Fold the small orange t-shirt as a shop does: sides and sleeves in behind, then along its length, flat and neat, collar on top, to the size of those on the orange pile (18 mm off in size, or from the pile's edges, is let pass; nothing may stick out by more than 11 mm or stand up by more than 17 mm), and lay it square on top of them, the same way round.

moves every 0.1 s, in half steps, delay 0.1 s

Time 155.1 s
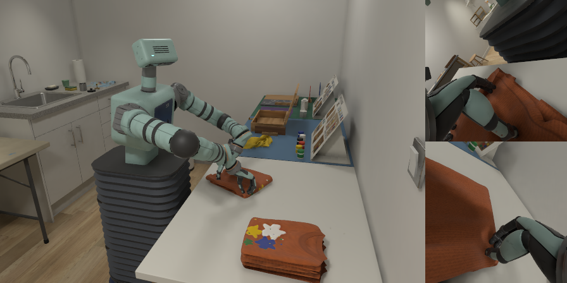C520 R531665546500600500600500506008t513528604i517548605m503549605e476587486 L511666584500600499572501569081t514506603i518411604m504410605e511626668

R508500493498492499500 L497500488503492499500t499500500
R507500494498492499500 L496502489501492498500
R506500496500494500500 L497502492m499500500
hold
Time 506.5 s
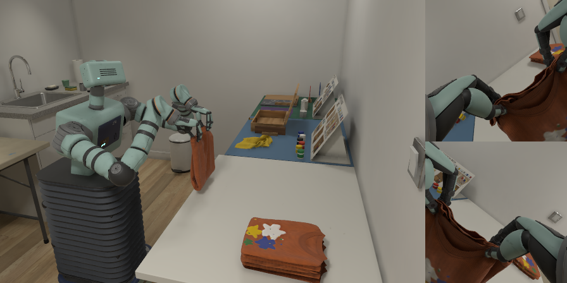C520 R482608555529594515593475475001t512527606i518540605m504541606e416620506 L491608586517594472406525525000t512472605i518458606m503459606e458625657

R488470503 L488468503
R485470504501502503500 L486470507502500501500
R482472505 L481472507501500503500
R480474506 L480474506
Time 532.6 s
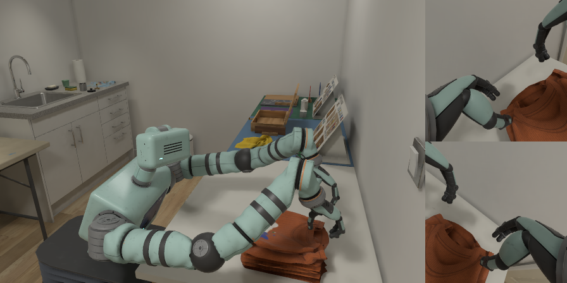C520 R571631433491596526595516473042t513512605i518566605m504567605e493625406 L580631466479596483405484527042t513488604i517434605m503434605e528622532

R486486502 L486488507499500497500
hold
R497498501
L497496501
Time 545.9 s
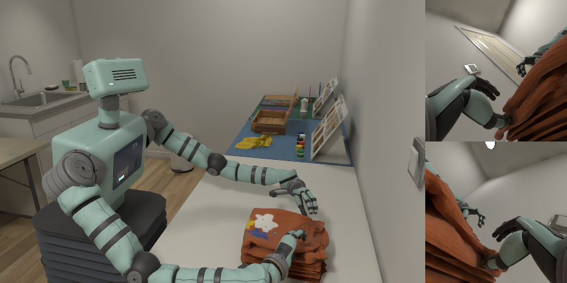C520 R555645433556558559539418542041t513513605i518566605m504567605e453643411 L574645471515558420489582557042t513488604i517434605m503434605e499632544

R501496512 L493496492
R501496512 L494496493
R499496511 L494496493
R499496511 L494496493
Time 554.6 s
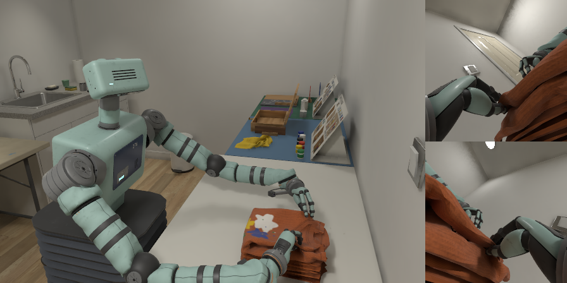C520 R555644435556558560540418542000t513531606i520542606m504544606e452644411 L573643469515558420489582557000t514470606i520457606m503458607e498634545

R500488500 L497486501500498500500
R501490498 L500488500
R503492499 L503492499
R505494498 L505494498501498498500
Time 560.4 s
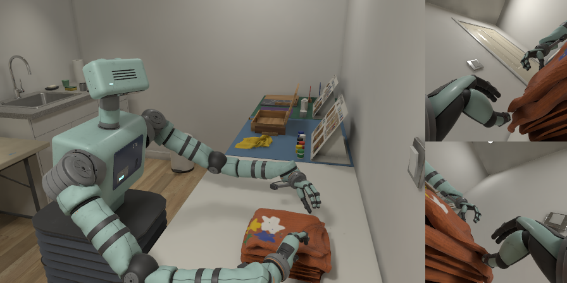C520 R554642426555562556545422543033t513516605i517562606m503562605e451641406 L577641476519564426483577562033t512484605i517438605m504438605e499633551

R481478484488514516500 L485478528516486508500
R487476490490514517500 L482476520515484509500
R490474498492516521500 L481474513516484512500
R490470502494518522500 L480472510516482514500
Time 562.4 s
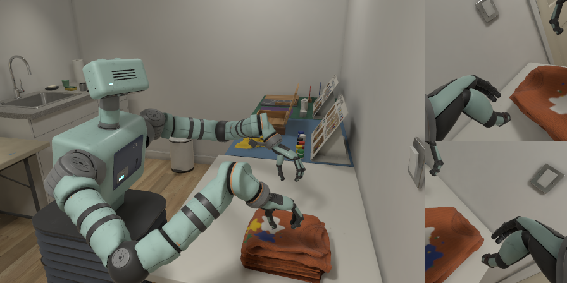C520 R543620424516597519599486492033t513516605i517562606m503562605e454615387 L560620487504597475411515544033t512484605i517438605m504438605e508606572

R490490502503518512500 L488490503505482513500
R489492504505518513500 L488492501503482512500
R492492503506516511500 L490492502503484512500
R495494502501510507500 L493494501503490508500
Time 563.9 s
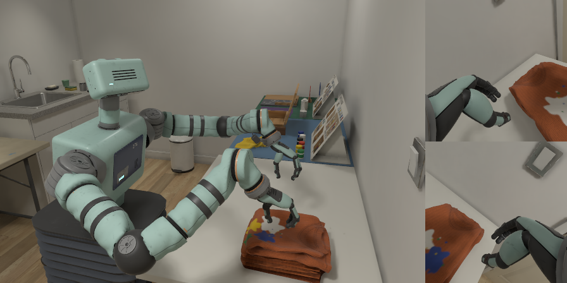C520 R540618425506598521596500473033t513516605i517562606m503562605e457609388 L558618487494598479404500527033t512484605i517438605m504438605e510601568

R499500497499496497500t500496500i500505500m500505500 L496498503497506496500t500504500i500496500m500495500
R501504489498488490500 L496504509496514489500
R503508484496482485500 L496508514495518487500
R503510484494480484500 L494508513494520484500m500499500
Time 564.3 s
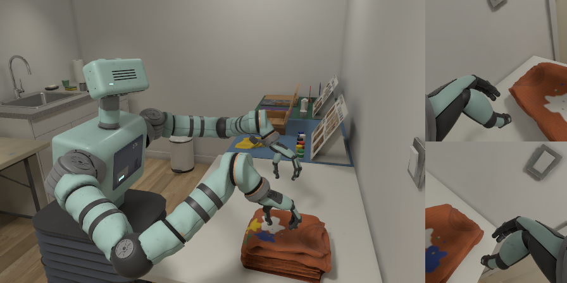C520 R541619423509597521598495479040t512513605i517566606m503566605e456610387 L557619488498597477406506534040t512487605i517435605m504434606e509603571

R503510484495480482500 L494510513494522484500
R505512485495480482500 L494512513494522484500
R505514485495480482500 L494512513495522482500
R508514484496478480500 L496512514493524481500
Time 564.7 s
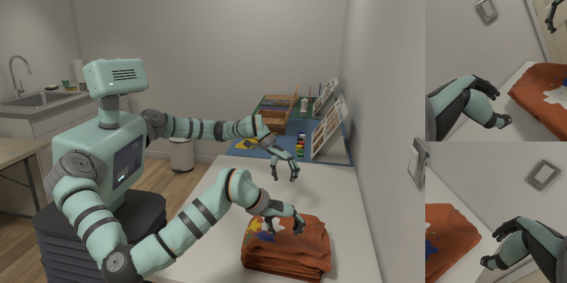C520 R543622419519596519598482495042t512512605i517567606m503567605e451617385 L557622491506596473414519548041t512488605i517434605m504433606e506609577

R509516486496476480500 L496516514493524481500
R508518488496476480500 L497518512493524481500
R510518489494476480500 L496518509493526481500
R510520487494476480500 L495518506493528481500
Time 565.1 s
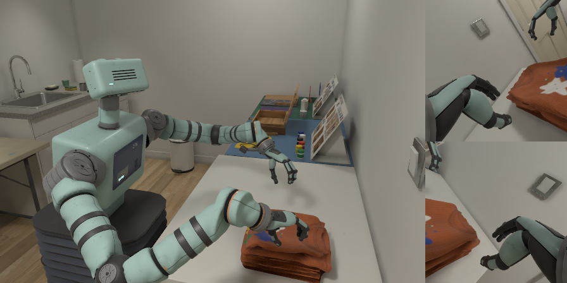C520 R546626416530593521594467513042t512512605i517567606m503567605e447623385 L557626493514593466429533562041t512488605i517434605m504433606e501615584

R511520490497476479500 L497520507489528482500
R512520493502478477500 L497522505486526482500
R512522493505482476500 L497522505483524483500
R512524493505484476500 L497522505480524486500
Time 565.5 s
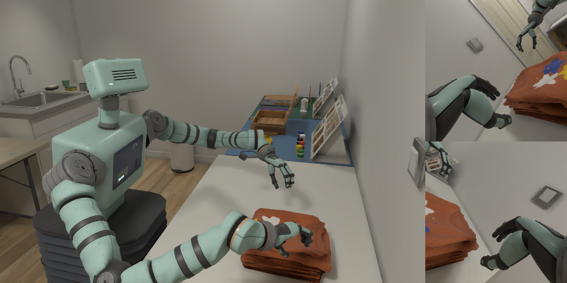C520 R549631414541587527583452529042t512512605i517567606m503567605e445628386 L556631494519587455448547571041t512488605i517434605m504433606e496621588

R509518495504488482500 L500518504485516491500
R504506497502494492500 L499506502492506494500
hold
R497496501
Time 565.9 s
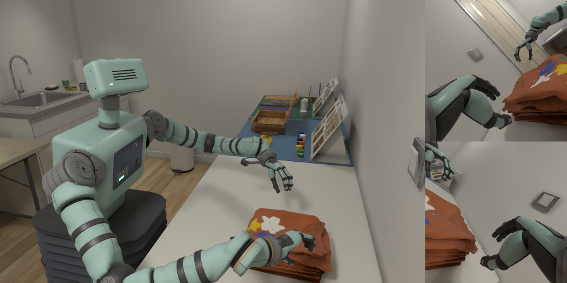C520 R551635413547582532575443533042t512512605i517567606m503567605e444633390 L557634494519581445458557570041t512488605i517434605m504433606e493627589

hold
R502502501503496495500 L499504502497506496500
R509512500504490486500 L498516504490516493500
R514520498505486480500 L500524504485520491500
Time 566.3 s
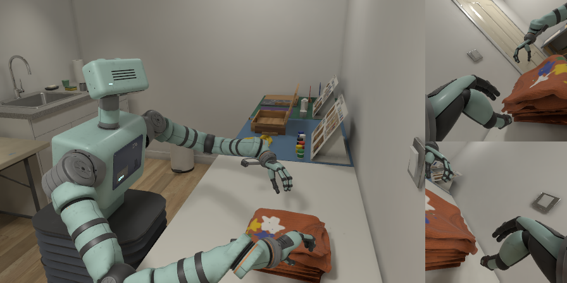C520 R552635413549580534573441534042t512512605i517567606m503567605e444634390 L557635495519580443462559571041t512488605i517434605m504433606e492628589

R514524498506486478500 L500526504484520488500
R513524500508486479500 L499524502482520487500
R513522500507486481500 L499522502484520488500
R515522501504486482500 L498522504485518489500
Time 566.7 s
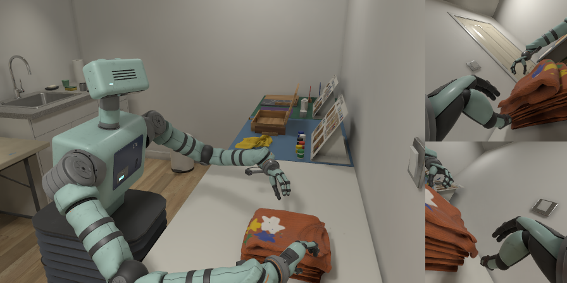C520 R556641413556570544559428538042t512512605i517567606m503567605e448638398 L557641495515570431478571567041t512488605i517434605m504433606e488638583

R516522503504486482500 L496522503483518490500
R511516505504490486500 L497516501486514491500
L498506499
hold
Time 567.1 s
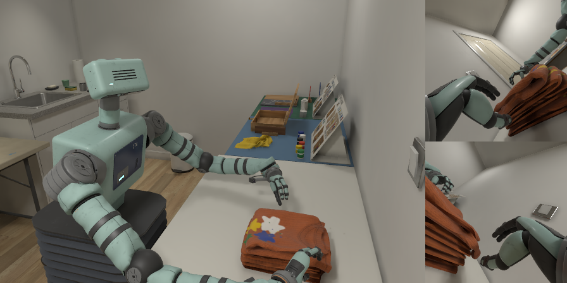C520 R560645414560561552547421540042t512512605i517567606m503567605e455635404 L557646495512562422491579561041t512488605i517434605m504433606e487644575

hold
hold
R500494504501500498500
R503490508
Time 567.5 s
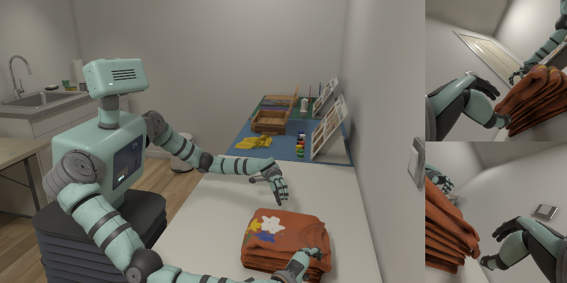C520 R559645414560562552547421540042t512512605i517567606m503567605e456635404 L557645495512562422491579561041t512488605i517434605m504433606e487644575

R502488510500502500500
R500488509
R500488509501502498500
R502488510
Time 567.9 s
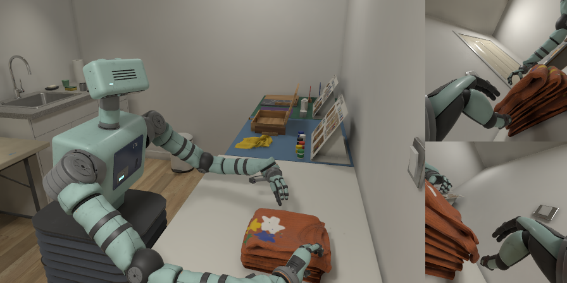C520 R560644416560561551547421539042t512512605i517567606m503567605e456635405 L557646495512562422491578561041t512488605i517434605m504433606e487644575

R504490511
R504490511
R502490510501502498500
R502490510
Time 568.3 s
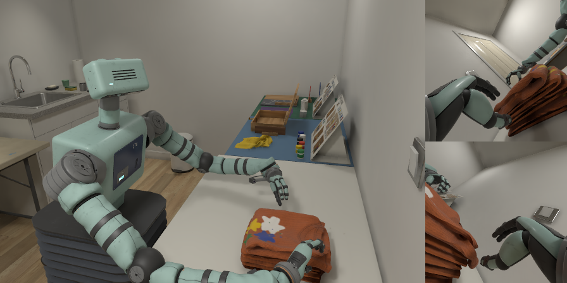C520 R562642418561560551546420539042t512512605i517567606m503567605e456635406 L557646495512562422491578561041t512488605i517434605m504433606e487644575

R502492510
R504492511501502498500
R504492511
R503494512
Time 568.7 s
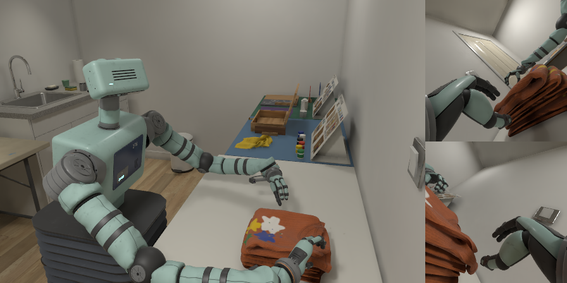C520 R563641420563559551546420538042t512512605i517567606m503567605e457636407 L557646495512562422491578561041t512488605i517434605m504433606e487644575

R503494512501500498500
R503494512501502498500
R504496515
R504498515
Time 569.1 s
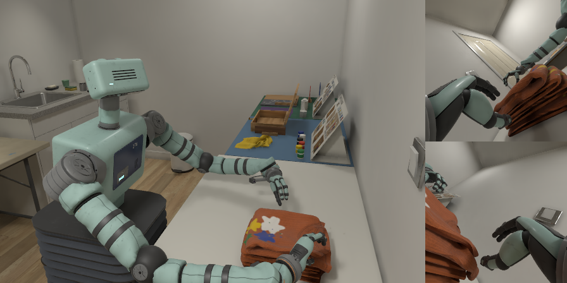C520 R565641423563559550546419537042t512512605i517567606m503567605e458636408 L557646495512562422491578561041t512488605i517434605m504433606e487644575

R504498515
R504498515
R503498512
R503500508
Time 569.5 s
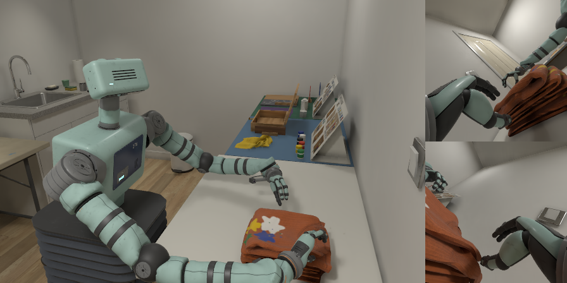C520 R566641426563559550546419537042t512512605i517567606m503567605e459636410 L557646495512562422491578561041t512488605i517434605m504433606e487644575

R500504504
R497508505
R496512505
R496512503
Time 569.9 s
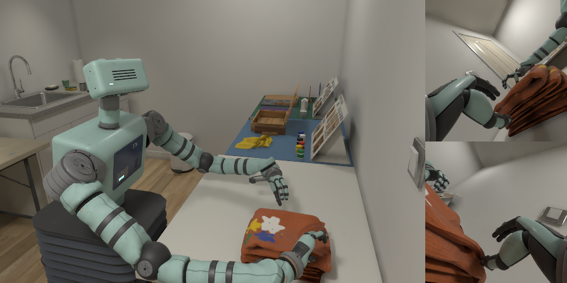C520 R567643427563559550546419537042t512512605i517567606m503567605e459636412 L557646495512562422491578561041t512488605i517434605m504433606e487644575

R498508504
R498502504
R497498505
R498496508
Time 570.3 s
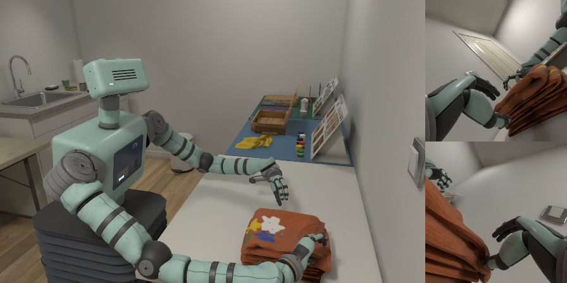C520 R567645428563559550546419537042t512512605i517567606m503567605e460636413 L557646495512562422491578561041t512488605i517434605m504433606e487644575

R498496510
R497494512
R499496513
R499496515
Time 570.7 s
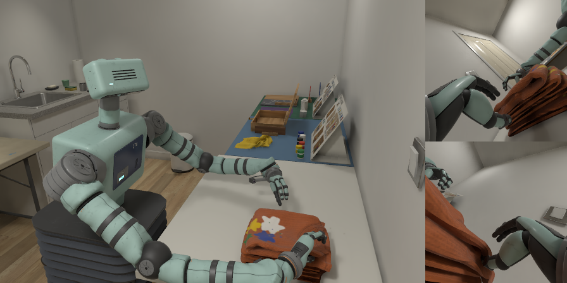C520 R567645430563559550546419537042t512512605i517567606m503567605e460637413 L557646495512562422491578561041t512488605i517434605m504433606e487644575

R499496515
R498496514
hold
R496496503
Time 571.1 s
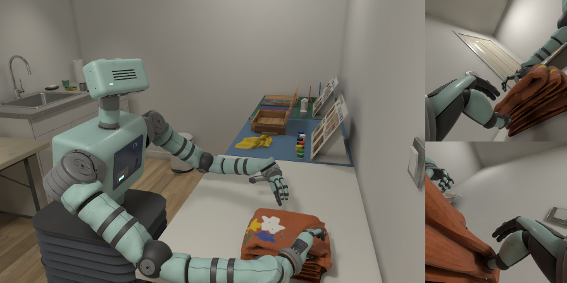C520 R568645433563559550546419537042t512512605i517567606m503567605e460637415 L557646495512562422491578561041t512488605i517434605m504433606e487644575

hold
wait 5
R496488500
R496480500
R496480500
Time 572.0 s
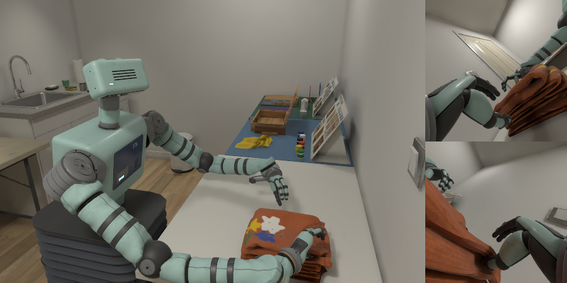C520 R568644433563559550546419537042t512512605i517567606m503567605e459637415 L557646495512562422491578561041t512488605i517434605m504433606e487644575

R496486498
R494490493
R490492489
R488494483
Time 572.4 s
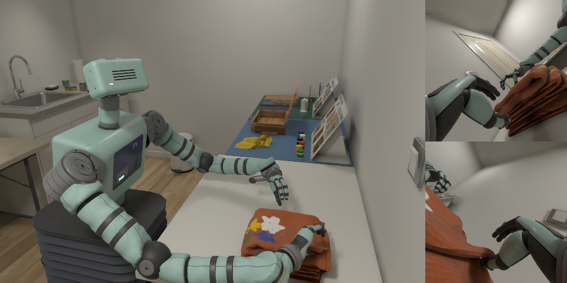C520 R567642433563559550546419537042t512512605i517567606m503567605e459637414 L557646495512562422491579561041t512488605i517434605m504433606e487644575

R487492481
R485494480
R484496482500498500500
R485496484
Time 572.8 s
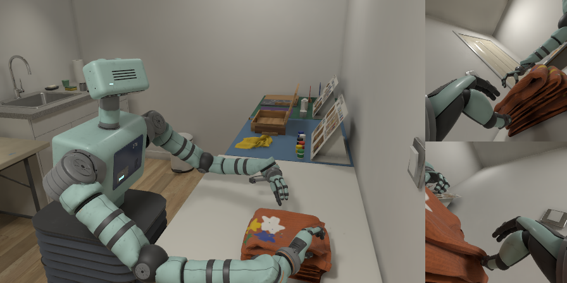C520 R565641428563559550546419537042t512512605i517567606m503567605e457638411 L557646495512562422491578561041t512488605i517434605m504433606e487644575

R484496482500496500500 L497496501498502499500
R483496481 L496496500
R481494484501496498500 L494496499500502500500
R481494484501496498500 L493496501500502500500
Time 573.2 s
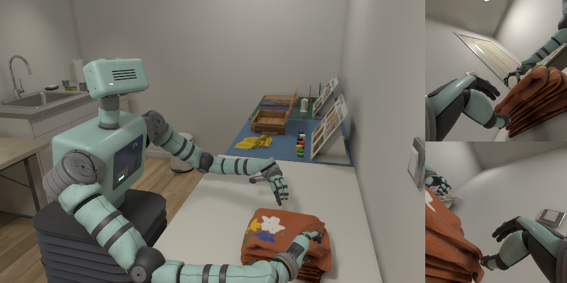C520 R562641424562559552545419538042t512512605i517567606m503567605e456638409 L557645495511561422492579561041t512488605i517434605m504433606e487644574

R481496484502496501500 L495496502498502499500
R478498485502496501500 L495496502
R479498488500496500500 L493494501
R481496493500496500500 L493494501498502499500
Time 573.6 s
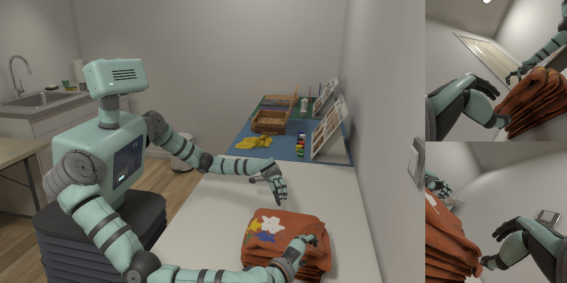C520 R558641421561558554544419539042t512512605i517567606m503567605e454639406 L556645495510561421492579560041t512488605i517434605m504433606e487644575

R482496496500496500500 L493496501
R482498496500494500500 L494496499499502502500
R482496496500492500500 L494496499500502500500
R482496500500492500500 L494496499498502499500
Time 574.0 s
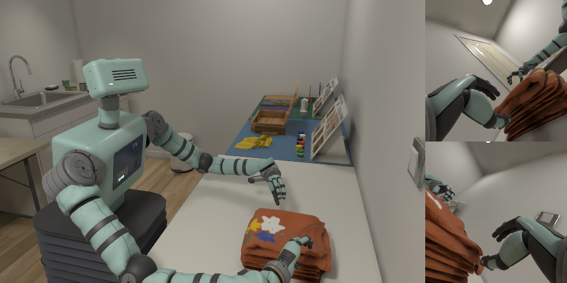C520 R555641419559558556542419540042t512512605i517567606m503567605e452640405 L555645495509560421493580560041t512488605i517434605m504433606e486644575

R481496502500494500500 L492496498
R479496501501494498500 L492496498500502500500
R479498501501494498500 L492494498500502500500
R479498501500494500500 L494494499498502499500
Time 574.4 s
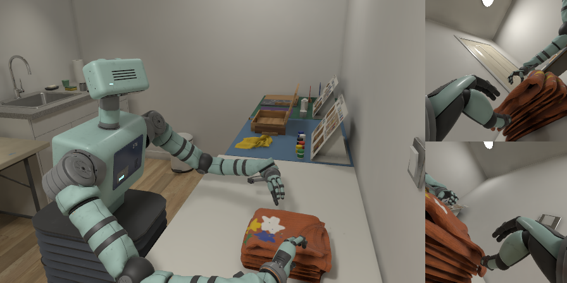C520 R551641420556558559540419542042t512512605i517567606m503567605e450641403 L553645495508560420494580559041t512488605i517434605m504433606e486645575

R479498503500494500500 L494496499
R478498505500494500500 L492496498500502500500
R478498505500494500500 L493496497
R478498505500494500500 L493496497498502499500
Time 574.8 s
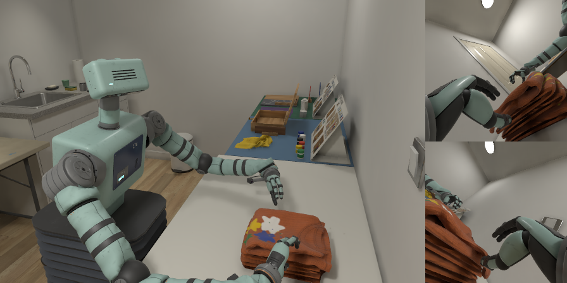C520 R547641420553558561538419544042t512512605i517567606m503567605e447642402 L552644494507559420495581559041t512488605i517434605m504433606e486645575

R477498507503494499500 L493496497
R477500507503494499500e490500493 L492496498499502502500
R479498508500494500500e491500491 L492496498
R479498508500494500500 L493496497498502499500
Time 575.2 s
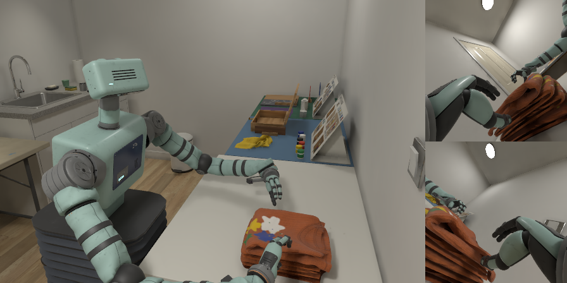C520 R542642421551557564536418545042t512512605i517567606m503567605e444644401 L551644494506558419495581558041t512488605i517434605m504433606e485645574

R479500508500494500500 L493498497
R479498508500494500500 L493496497
R478498510500494500500 L493496497500502500500
R478498510501494498500 L493496497
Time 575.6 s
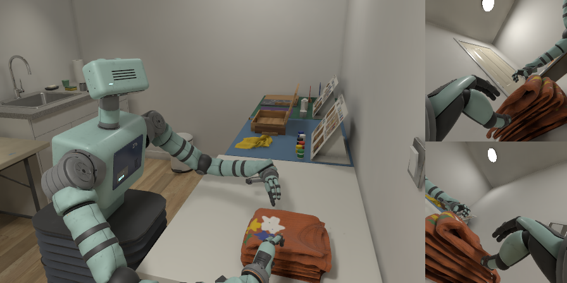C520 R537642423548558566534418547042t512512605i517567606m503567605e441645400 L550644493505558419496582558041t512488605i517434605m504433606e485646574

R478498510 L493496497
R477498511500496500500 L491496496500502500500
R480500510500494500500 L493496497498502499500
R486498507 L494496499
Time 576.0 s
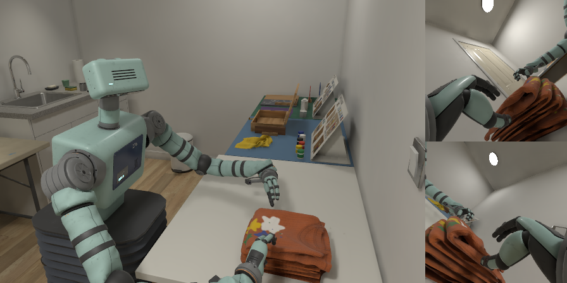C520 R533642425546557568532418547042t512512605i517567606m503567605e438647400 L549644492504558418497582558041t512488605i517434605m504433606e485646574

hold
hold
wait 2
R497498507 L493496497
R494498513 L486496491
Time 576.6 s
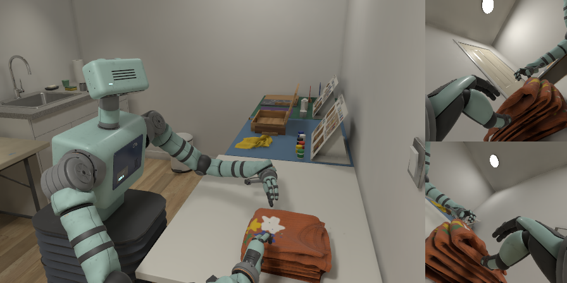C520 R531643426545557569531418548042t512512605i517567606m503567605e437648400 L548644492504557418497582557041t512488605i517434605m504433606e485646574

R491500515 L485496489
R492498518 L485496489
R493498519 L484498488
R493500519 L484496488
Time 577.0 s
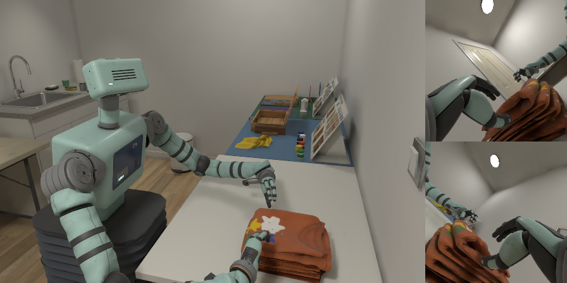C520 R530643429545557569531418548042t512512605i517567606m503567605e436650401 L546644489504557418497582557041t512488605i517434605m504433606e483647574

R493500519 L484496486
R495498520 L485496484
R497498521 L486496482
R497496521 L486498482
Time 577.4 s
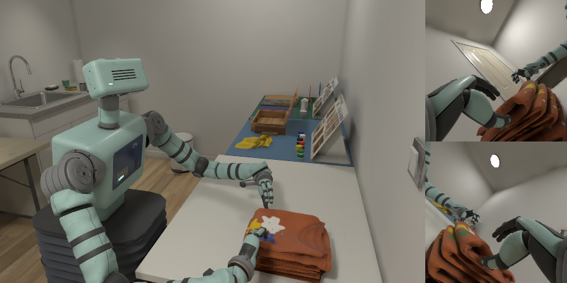C520 R529644433545557569531418548042t512512605i517567606m503567605e434651402 L543644486504557418497582557041t512488605i517434605m504433606e482649573

R499496522 L488498483
R500498520 L490496484
R500498520 L491496482
R500496520 L491496482
